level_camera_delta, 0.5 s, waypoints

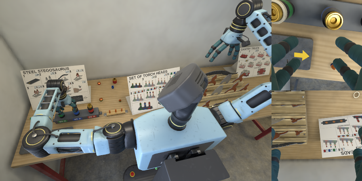R 452 390 613, 0 100 0, -98 0 -21, 112, tips 19 -66 131, 19 66 131, -19 66 131, -19 -66 131. L -394 766 519, -1 100 0, 94 1 33, 50, tips 19 33 131, 19 -33 131, -19 -33 131, -19 33 131. Base. Camera 922, 3 74 68, 100 -5 0

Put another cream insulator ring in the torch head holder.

R500500501500500500500 L711505485500447499501t500500500i500500500m500500500r500500500 B500500500
